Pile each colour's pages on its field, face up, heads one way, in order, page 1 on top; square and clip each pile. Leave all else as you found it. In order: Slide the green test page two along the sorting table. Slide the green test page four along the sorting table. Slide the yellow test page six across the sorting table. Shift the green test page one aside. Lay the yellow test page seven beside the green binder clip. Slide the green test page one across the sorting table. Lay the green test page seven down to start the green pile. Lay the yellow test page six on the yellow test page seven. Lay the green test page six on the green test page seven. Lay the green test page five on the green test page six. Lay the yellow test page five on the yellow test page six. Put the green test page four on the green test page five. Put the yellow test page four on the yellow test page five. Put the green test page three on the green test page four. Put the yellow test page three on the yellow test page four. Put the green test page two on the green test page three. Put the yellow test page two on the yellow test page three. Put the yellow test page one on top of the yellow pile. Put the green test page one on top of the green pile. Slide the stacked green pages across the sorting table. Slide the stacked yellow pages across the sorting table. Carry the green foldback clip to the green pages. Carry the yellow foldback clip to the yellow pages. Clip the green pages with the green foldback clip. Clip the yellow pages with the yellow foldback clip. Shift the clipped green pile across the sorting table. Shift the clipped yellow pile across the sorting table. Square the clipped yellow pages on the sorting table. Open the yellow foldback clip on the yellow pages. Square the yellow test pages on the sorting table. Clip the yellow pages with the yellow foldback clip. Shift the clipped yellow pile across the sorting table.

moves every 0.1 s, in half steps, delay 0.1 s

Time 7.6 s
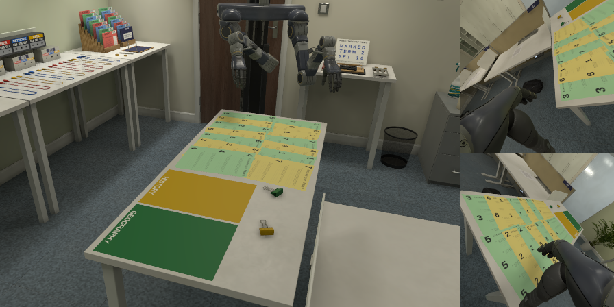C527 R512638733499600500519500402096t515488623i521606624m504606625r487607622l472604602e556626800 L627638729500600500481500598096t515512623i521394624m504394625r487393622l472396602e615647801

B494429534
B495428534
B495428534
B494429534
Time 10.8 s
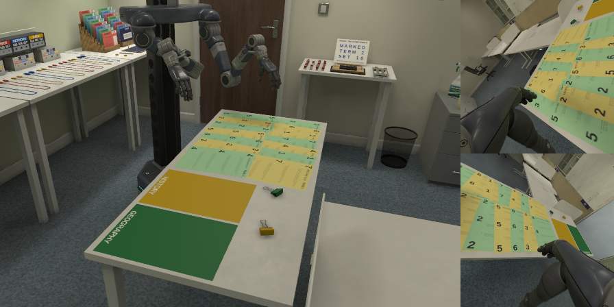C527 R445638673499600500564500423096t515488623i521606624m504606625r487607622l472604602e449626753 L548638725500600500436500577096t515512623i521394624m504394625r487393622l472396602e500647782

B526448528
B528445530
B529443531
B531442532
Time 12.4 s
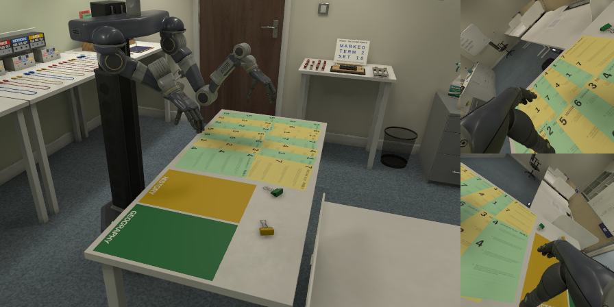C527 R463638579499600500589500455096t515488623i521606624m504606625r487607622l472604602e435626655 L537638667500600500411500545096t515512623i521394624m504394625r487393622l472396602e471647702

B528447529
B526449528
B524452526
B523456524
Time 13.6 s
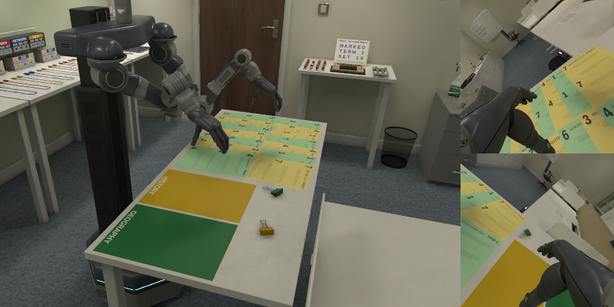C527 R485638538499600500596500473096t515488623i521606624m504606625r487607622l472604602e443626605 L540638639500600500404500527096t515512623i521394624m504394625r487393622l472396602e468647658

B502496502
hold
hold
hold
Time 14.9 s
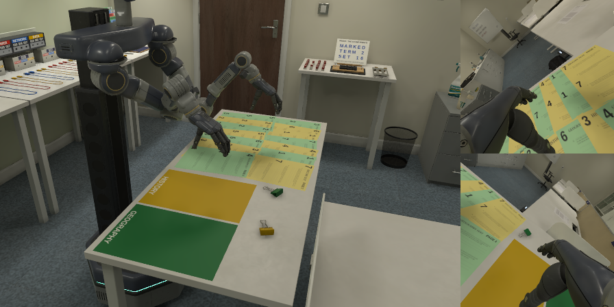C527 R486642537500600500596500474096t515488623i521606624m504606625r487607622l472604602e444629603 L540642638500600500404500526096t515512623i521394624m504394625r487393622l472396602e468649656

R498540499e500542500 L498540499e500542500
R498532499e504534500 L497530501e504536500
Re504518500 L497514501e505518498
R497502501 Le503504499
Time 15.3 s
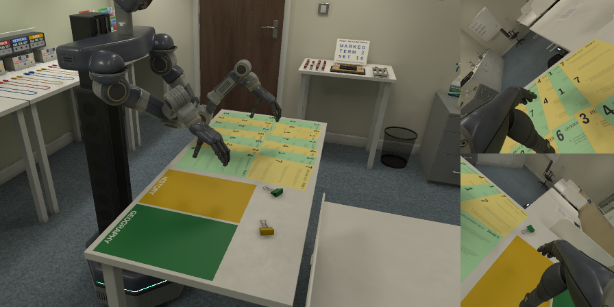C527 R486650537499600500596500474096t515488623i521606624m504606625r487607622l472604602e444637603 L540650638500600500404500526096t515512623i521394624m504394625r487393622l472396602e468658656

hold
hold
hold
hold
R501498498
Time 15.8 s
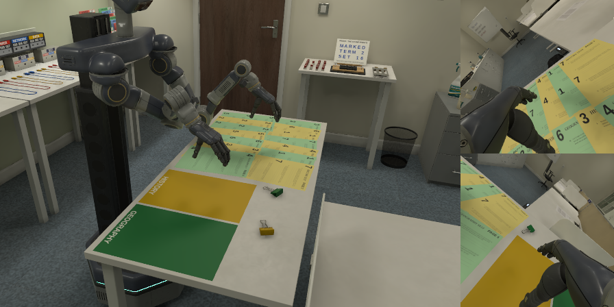C527 R486650537500600500596500474096t515488623i521606624m504606625r487607622l472604602e444638603 L540650638500600500404500526096t515512623i521394624m504394625r487393622l472396602e469658656

R506490501500500496500
R514480502502500490500e504500495
R524470506502498486500e507504490
R532460507503498479500e507504488
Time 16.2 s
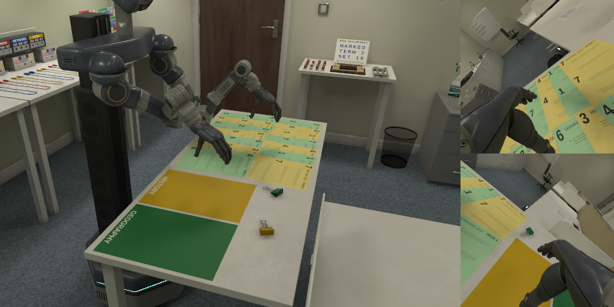C527 R488648537503600500596497474096t515488623i521606624m504606625r487607622l472604602e444638603 L540650638500600500404500526096t515512623i521394624m504394625r487393622l472396602e469658656

R539448511502496475500e511502485
R545434518504494471500e513502481
R549422524506492466500e513502480
R550412531507490464500e516502479
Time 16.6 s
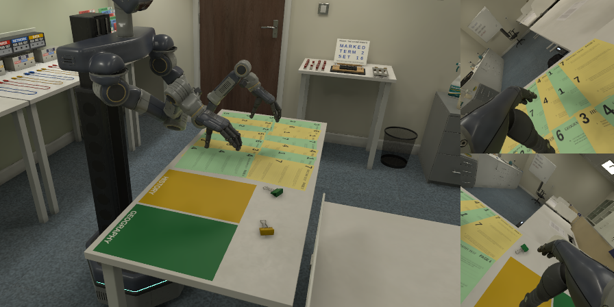C527 R498636540521598503595480476096t515488623i521606624m504606625r487607622l472604602e447638600 L540650638500600500404500526096t515512623i521394624m504394625r487393622l472396602e469658656

R546404540508486462500e518502475
R540396553509482460500e516506470
R531390564511476461500e517504466
R521390577510472463500e519502462
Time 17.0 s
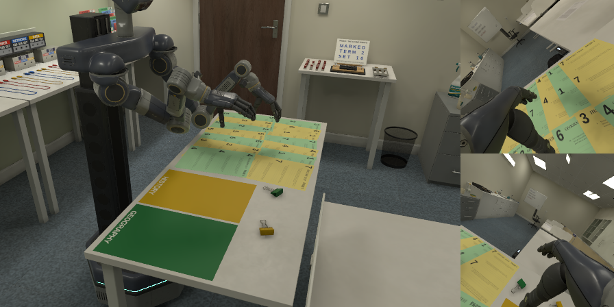C527 R509615550547588512588455484096t515488623i521606624m504606625r487607622l472604602e450639594 L540650638500600500404500526096t515512623i521394624m504394625r487393622l472396602e469658656

R509392589511466465500e518504460
R494400602511460470500e517504457
R478414613509456475500e516504454
R464432620505452483500e517504453
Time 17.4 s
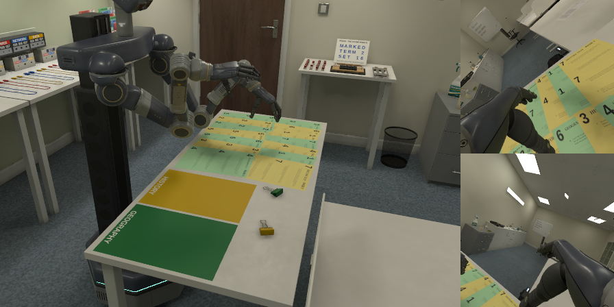C527 R512591570561572532576435501096t515488623i521606624m504606625r487607622l472604602e455639585 L540650638500600500404500526096t515512623i521394624m504394625r487393622l472396602e469658656

R451450621504450491500e516502448
R444468611503454499500e514500443
R449484591498462504500e512500438
R458494569498474505500e511498431
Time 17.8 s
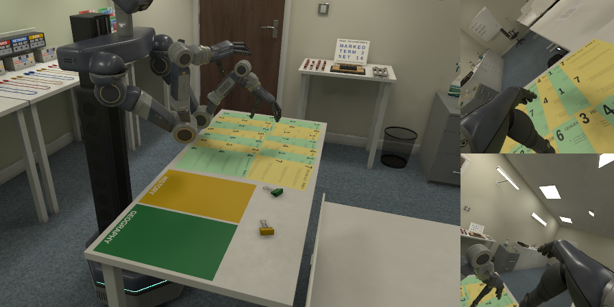C527 R503579597551567554567430525096t515488623i521606624m504606625r487607622l472604602e459639574 L540650638500600500404500526096t515512623i521394624m504394625r487393622l472396602e469658656

R470502552499484508500e509494425
R475506546496490509500e511486426
R472508544493492510500e514472428
R466512546489492510500e517456431
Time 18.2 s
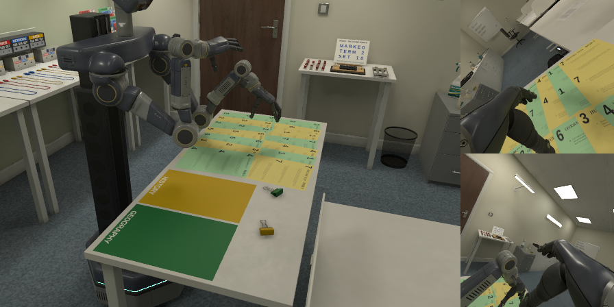C527 R495580611539572558566435537096t515488623i521606624m504606625r487607622l472604602e461636558 L540650638500600500404500526096t515512623i521394624m504394625r487393622l472396602e469658656

R466518542484496512500e518444434
R471530535481500513500e514436438
R478542525477502516500e509434436
R484554512477508518500e503434438
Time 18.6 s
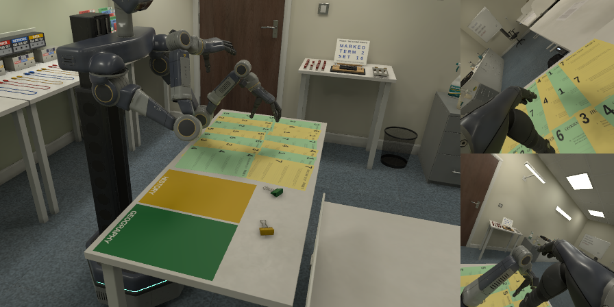C527 R488585620530582550571446546096t515488623i521606624m504606625r487607622l472604602e465624544 L540650638500600500404500526096t515512623i521394624m504394625r487393622l472396602e469658656

R491562500476512520500e498438440
R498566490478516521500e493440447
R503568479478520521500e489442447
R505568469479522519500e484442451
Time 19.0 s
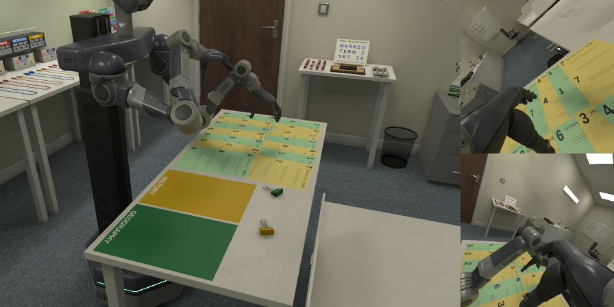C527 R486599620520593531582466547096t515488623i521606624m504606625r487607622l472604602e465609531 L540650638500600500404500526096t515512623i521394624m504394625r487393622l472396602e469658656

R506564461481524518500e482446457
R508558458484524517500e480452465
R507552455485524515500e481454470
R507546455485524513500e483460475 L498498499
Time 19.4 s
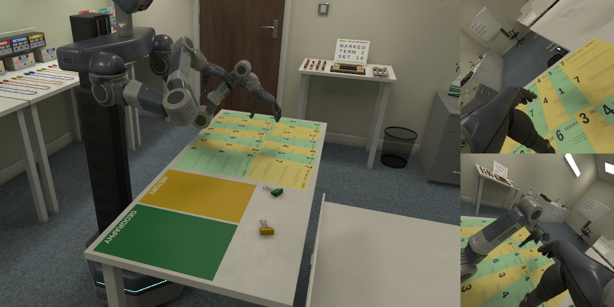C527 R488614611510598515593485534096t515488623i521606624m504606625r487607622l472604602e462597522 L540650638500600500404500526096t515512623i521394624m504394625r487393622l472396602e469658656

R503540458486522511500e485464480
R504534462489520510500e486468483
R502526466492516508500e487480485
R501518472494512504500e490486489
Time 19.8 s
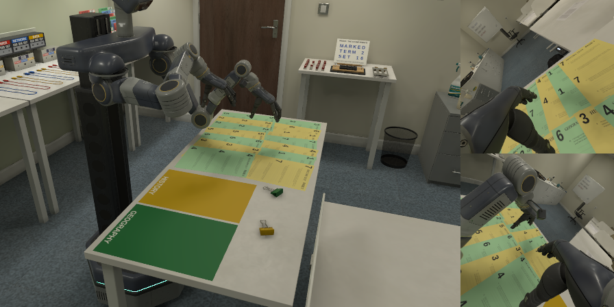C527 R489624601503600504598497519096t515488623i521606624m504606625r487607622l472604602e458589517 L540650638500600500404500526096t515512623i521394624m504394625r487393622l472396602e469658656

R500512480495508502500e492488492
R498506490497504503500e496492498
hold
hold
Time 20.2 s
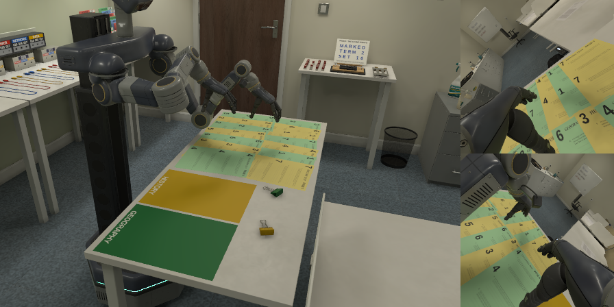C527 R490627596500600500599500512096t515488623i521606624m504606625r487607622l472604602e456586515 L540650638500600500404500526096t515512623i521394624m504394625r487393622l472396602e469658656

hold
hold
hold
R497498501
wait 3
L497498501
L498494504
L503488508499500497500
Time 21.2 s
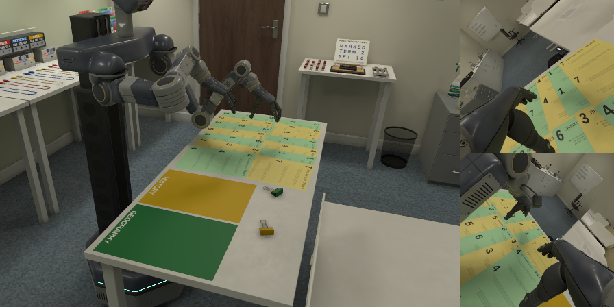C527 R490627597500600500599500512096t515488623i521606624m504606625r487607622l472604602e456586515 L540650638500600500404500526096t515512623i521394624m504394625r487393622l472396602e469658656

L506482516496500494500e507494518
L508474521497502492500e510492531
L509468528497502492500e515488535
L509464535495502491500e516488538
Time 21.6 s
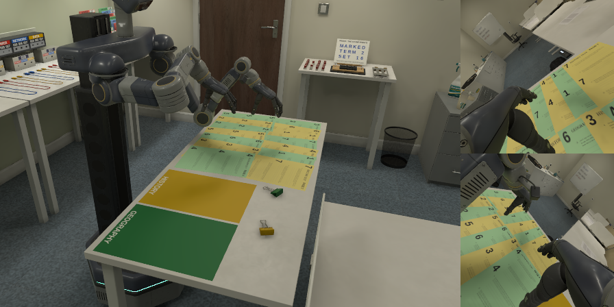C527 R490627597500600500599500512096t515488623i521606624m504606625r487607622l472604602e456586515 L542645642504600498404505527096t515512623i521394624m504394625r487393622l472396602e470657660

L508460541496502489500e515486546
L508456545497502488500e513484554
R496498500 L503456552499502488500e510482561
L499454556499502488500e505480568
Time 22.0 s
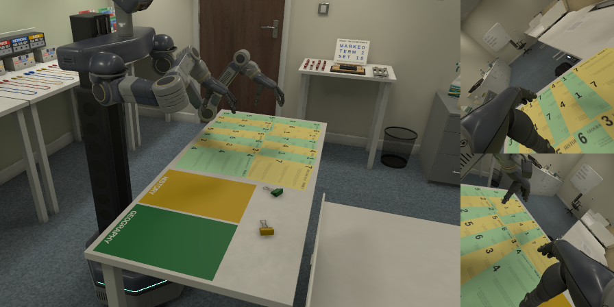C527 R490627597500600500599500512096t515488623i521606624m504606625r487607622l472604602e456586515 L545637651512599495405513528096t515512623i521394624m504394625r487393622l472396602e474654670

L493454560500502489500e500478574
L487458564502504490500e494476578
L482462566503504493500e486474581
L475466566505504493500e476472584
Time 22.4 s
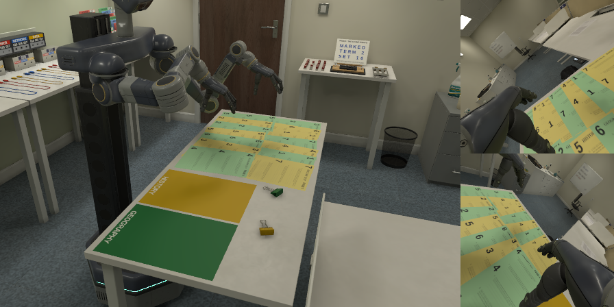C527 R489627597500600500599500512096t515488623i521606624m504606625r487607622l472604602e456586515 L543627665520598496407520531096t515512623i521394624m504394625r487393622l472396602e474649686

L466472566e467472584
R498500499 L460480565504502500500e457472582
L455486561505502502500e450470578
L452490560507502505500e443468573
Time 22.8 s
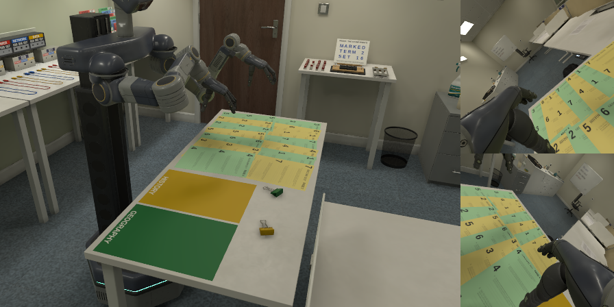C527 R490627597500600500599500512096t515488623i521606624m504606625r487607622l472604602e456586515 L536622680522598499408521533096t515512623i521394624m504394625r487393622l472396602e466643705

L449496556506502507500e438468567
L444502552503500508500e432470560
L442506547501498512500e431472553
L443508540501498513500e433470543
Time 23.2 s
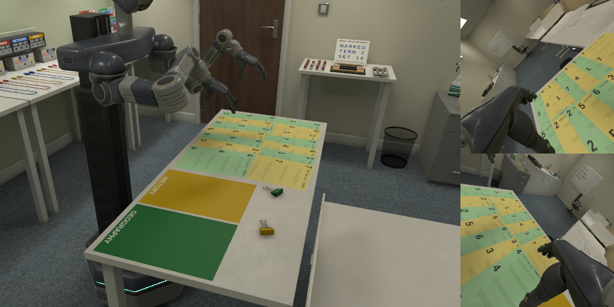C527 R490627597500600500599500512096t515488623i521606624m504606625r487607622l472604602e456586515 L524622693516599502407515534096t515512623i521394624m504394625r487393622l472396602e452636720

L445510535499498513500e434472534
L449510532500498511500e438476527
L451510526500498511500e443478521
L456508520498498510500e450480515
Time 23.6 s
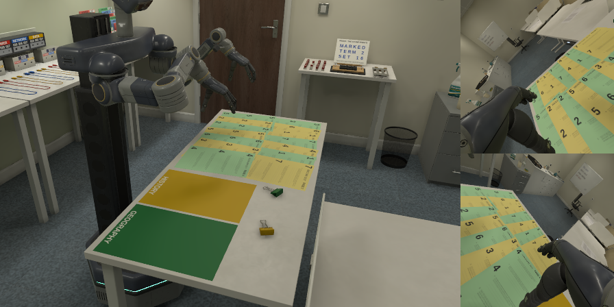C527 R490627597500600500599500512096t515488623i521606624m504606625r487607622l472604602e456586515 L513625701507600503406506533096t515512623i521394624m504394625r487393622l472396602e437631728

L462508516496498509500e458484512
L470506513497498507500e468486508
L479504508498498505500e478490506
L486500502e486494502
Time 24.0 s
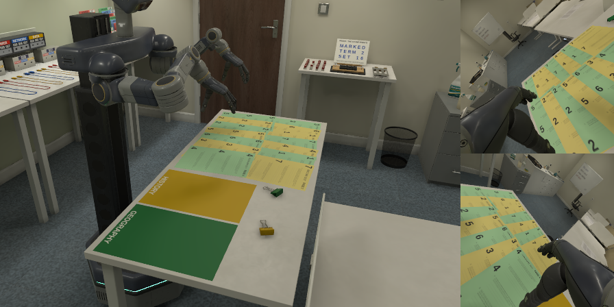C527 R490627597500600500599500512096t515488623i521606624m504606625r487607622l472604602e456586515 L505627704501600500405501531096t515512623i521394624m504394625r487393622l472396602e427627731

hold
hold
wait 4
L496496498
hold
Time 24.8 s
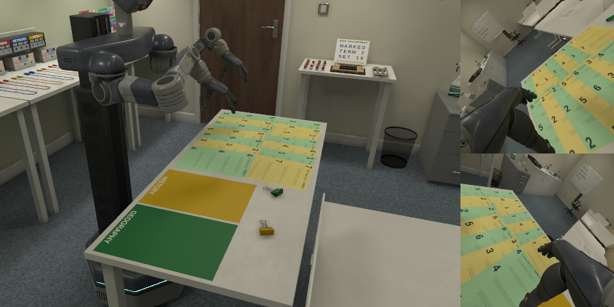C527 R490627597500600500599500512096t515488623i521606624m504606625r487607622l472604602e456586515 L504627704500600500405500531096t515512623i521394624m504394625r487393622l472396602e425626731

L496498498
hold
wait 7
R488542512498502504500 L497540488503504503500e507536484
R479584528495502507500 L495584476508510506500e505570465
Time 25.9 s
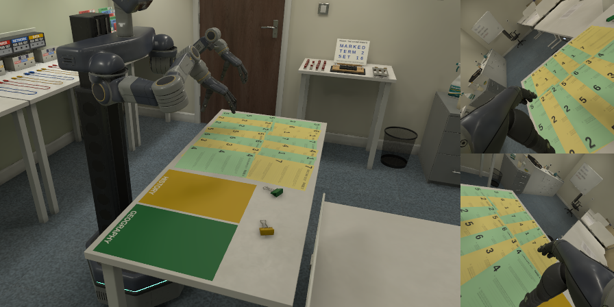C527 R490627597500600500599500512096t515488623i521606624m504606625r487607622l472604602e456586515 L504627704500600500405500531096t515512623i521394624m504394625r487393622l472396602e425626731

R477600533495502507500 L497600472508512506500
R477598533497502507500 L496598474508512506500
R475598533496502509500e526544544 L494596473508510506500e494570449
R475598531494502508500e525542548 L495594472508510506500e501578433
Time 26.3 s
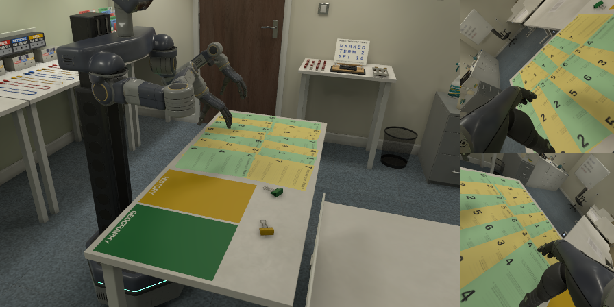C527 R485647604494600496599507511096t515488623i521606624m504606625r487607622l472604602e463594523 L503647699495600506408494539096t515512623i521394624m504394625r487393622l472396602e423641723

R477598532495502507500e522548549 L495596472508512506500e504582417
R478594530495502507500e517550547 L496592474508510506500e502576407
R486572518e507540529 L497572483505506504500e500558417
R493548506e500526509 L498550495e498538436
